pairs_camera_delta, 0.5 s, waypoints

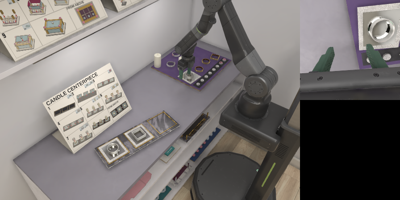R 220 -159 1664, 0 73 68, 72 -47 51, 66. Base. Camera 1107, -1 -73 -68

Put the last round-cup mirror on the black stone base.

position x=+44 y=-34 z=+62 rotation rx=+0.3 ry=-0.7 rz=-0.9 | base forward=+0 left=+0 turn_left=+0.0
